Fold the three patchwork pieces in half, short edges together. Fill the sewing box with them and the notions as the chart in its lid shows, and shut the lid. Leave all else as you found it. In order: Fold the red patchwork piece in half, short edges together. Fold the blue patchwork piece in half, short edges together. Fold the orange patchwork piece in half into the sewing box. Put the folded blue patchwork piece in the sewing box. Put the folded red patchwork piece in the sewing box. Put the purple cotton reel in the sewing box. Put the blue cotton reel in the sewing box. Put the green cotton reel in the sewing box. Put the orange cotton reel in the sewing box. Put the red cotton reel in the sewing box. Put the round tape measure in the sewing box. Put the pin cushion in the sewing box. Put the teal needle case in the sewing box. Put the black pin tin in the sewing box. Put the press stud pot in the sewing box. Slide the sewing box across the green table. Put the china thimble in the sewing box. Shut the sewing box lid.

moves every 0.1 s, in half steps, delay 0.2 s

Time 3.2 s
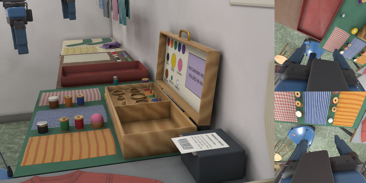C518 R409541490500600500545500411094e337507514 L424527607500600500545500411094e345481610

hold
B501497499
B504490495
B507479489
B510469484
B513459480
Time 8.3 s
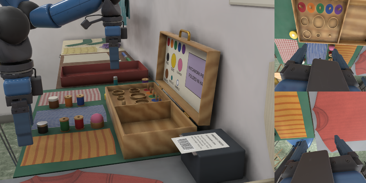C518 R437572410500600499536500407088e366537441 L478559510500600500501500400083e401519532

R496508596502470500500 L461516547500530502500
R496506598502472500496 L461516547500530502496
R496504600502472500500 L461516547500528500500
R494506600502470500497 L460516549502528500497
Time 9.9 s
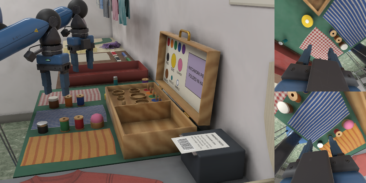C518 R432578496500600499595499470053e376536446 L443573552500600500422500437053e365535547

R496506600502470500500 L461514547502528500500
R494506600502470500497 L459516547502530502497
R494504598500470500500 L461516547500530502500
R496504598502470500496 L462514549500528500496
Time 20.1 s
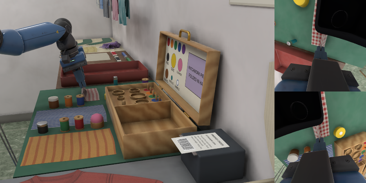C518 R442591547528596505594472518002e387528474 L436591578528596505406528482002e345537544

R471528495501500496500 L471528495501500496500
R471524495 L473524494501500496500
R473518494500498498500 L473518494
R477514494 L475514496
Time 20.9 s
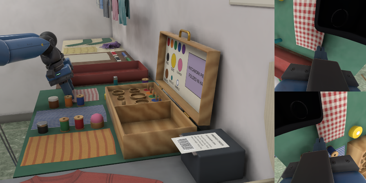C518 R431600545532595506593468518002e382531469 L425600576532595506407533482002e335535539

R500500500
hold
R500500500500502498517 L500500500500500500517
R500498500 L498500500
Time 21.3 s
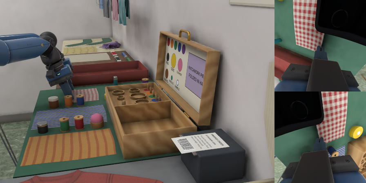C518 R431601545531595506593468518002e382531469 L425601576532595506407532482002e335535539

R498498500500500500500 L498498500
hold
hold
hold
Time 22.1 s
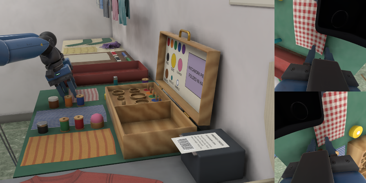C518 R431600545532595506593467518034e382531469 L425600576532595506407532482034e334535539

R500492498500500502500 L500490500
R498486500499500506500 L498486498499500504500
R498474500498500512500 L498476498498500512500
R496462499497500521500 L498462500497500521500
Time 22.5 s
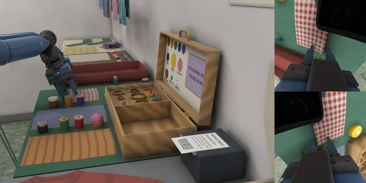C518 R431598545530595506594469518042e382531469 L425598576530595506407531482042e335535539

R496452499494500527500 L498450500494500527500
R500444502493500530500 L498444500493500532500
R502456502496500523500 L500454500496500525500
R500478500498500511500 L500478500498500512500
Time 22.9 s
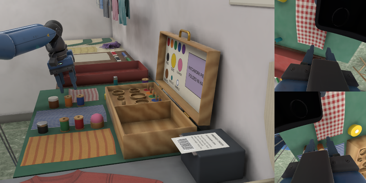C518 R430588545512599502597488519042e386529472 L424588576512599502403512481042e344537543

hold
R498498500
hold
R504498477499500504500 L504498477498500502500
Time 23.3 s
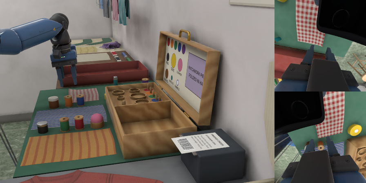C518 R430585545507600501598493519042e388528474 L424585576507600502402507481042e347537545

R514496437499500508500 L514496437499500506500
R521494407499500508500 L521492407499500508500
R519494397499500508500 L521492397497500509500
R519496397 L519496397
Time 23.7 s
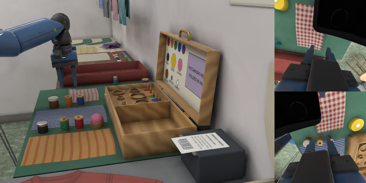C518 R433585533503600501598497519042e387531466 L427585565503600501402503481042e348537545

R520500399498500502500 L518500400498500502500
R518502402 L518502400
R518506402 L520504399
R520510401 L520508401
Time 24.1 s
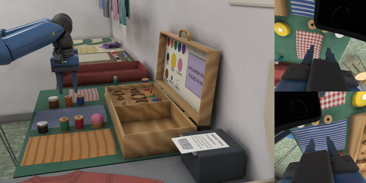C518 R437584511500600501598500519042e382535453 L431584542500600501402500481042e352537546

R520512399 L520510399
R515510422 L515510422
R506504464 L508504462
hold
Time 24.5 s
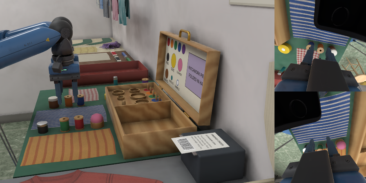C518 R441587491500600501598500519042e376536444 L435586522500600501402500481042e358536543

hold
hold
hold
hold
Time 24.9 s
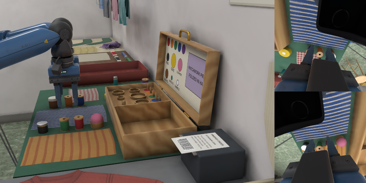C518 R441587490500600500598500519042e376536444 L435586521500600500402500481042e359536543

R504500497 L502500498
L502500500
hold
hold
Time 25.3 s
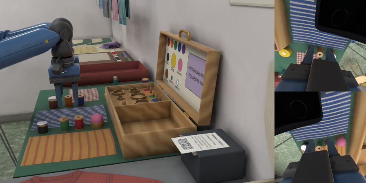C518 R441587490500600500598500519042e376536444 L435586521500600500402500481042e359536543

hold
R498534500 L498534498
R498568500 L498568498
R498568500 L498570500
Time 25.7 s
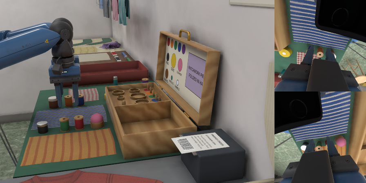C518 R441590490500600500598500519042e376536444 L435589521500600500402500481042e359536543

R498552500 L500552500
R498534500 L500532500
R500518500 L500518500
R500508500 L500510500
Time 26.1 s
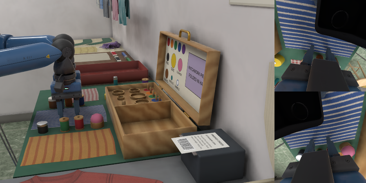C518 R441602490500600500598500519042e376536444 L435602521500600500402500481042e358536543

R500504500
R500504500 L498504500
hold
R500504500500500500495 L500504500500500500495
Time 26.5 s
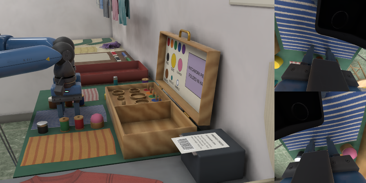C518 R441603490500600500598500519042e376536444 L435603521500600500402500481042e359536543

hold
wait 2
L500504500500500500500
hold
R500504500500500500494 L500504500500500500494
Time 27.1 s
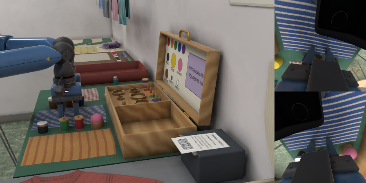C518 R441603490500600500598500519037e376536444 L435603521500600500402500481037e359536543

hold
R500504500500500500494 L500504500500500500494
hold
R502504500500500500494 L500504500500500500494
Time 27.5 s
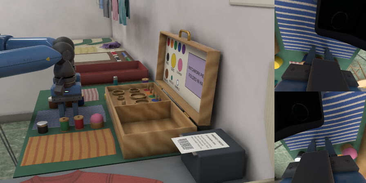C518 R441603490500600500598500519027e376536444 L435603521500600500402500481027e359536543

hold
R500504500500500500494 L500504500500500500494
hold
R500504498500500500494 L500504502500500500495
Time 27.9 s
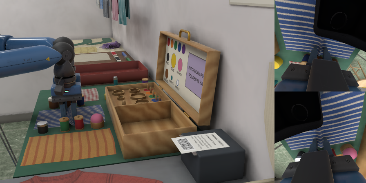C518 R441603490500600500598500519017e376536444 L435603521500600500402500481017e359536543

hold
hold
R502504500500500500496 L500504500500500500495
hold
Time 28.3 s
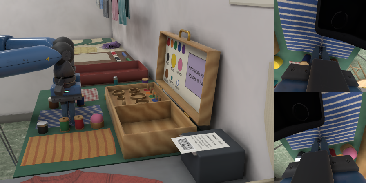C518 R441603490500600500598500519012e376536444 L435603521500600500402500481013e359536543

R502504500500500500495 L500504502500500500495
hold
hold
hold
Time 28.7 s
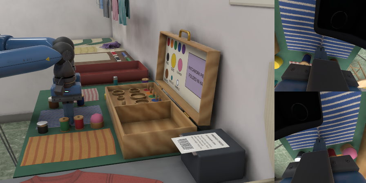C518 R441603490500600500598500519002e376536444 L435603521500600500402500481002e358536543

R502478500 L502478502
R502452500 L502450502
R506440501 L506438501
R512438500500500498500 L511438502502500498500
R527438504501500494500 L527440506503500493500
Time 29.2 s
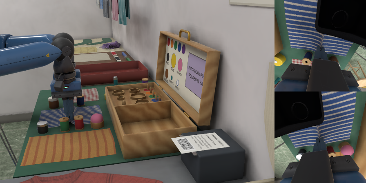C518 R442596490500600501598500519002e376537444 L436596521501600500402500481002e358536543

R542442507500500490500 L542442507502500489500
R550450510500500488500 L550450510502500489500
R552458510502500488500 L553460512502500489500
R552468510502500489500 L555466511502500489500
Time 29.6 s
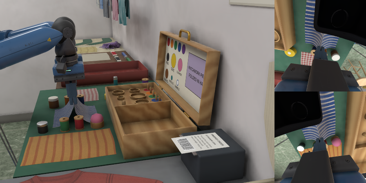C518 R448583491506600501598494519002e380536447 L442582522507600501402507481002e363536542

R555472511502500489500 L555470511502500489500
R559478511500500490500 L557478511502500489500
R556484509501500492500 L557484511503500491500
R536492506 L537492506
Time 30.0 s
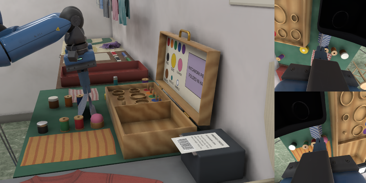C518 R460576494514599503597486519002e387534451 L455575525514599502403514482002e371534541

R512496502 L512498502
hold
hold
R498500500
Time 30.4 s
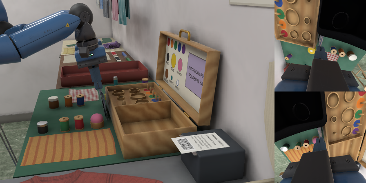C518 R467574495516599503597483519002e390533452 L461574526517599503403517482002e375533540

hold
hold
L498500500
hold
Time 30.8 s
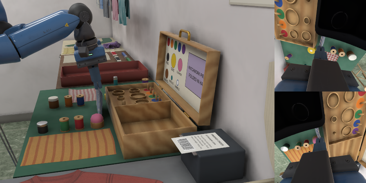C518 R467574495517599503597483519002e390533452 L461574526517599503403517482002e375533540

L498500500
hold
hold
hold
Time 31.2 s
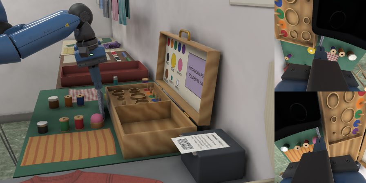C518 R467574495517599503597483519002e390533452 L461574526517599503403517482002e374533540

hold
hold
hold
hold
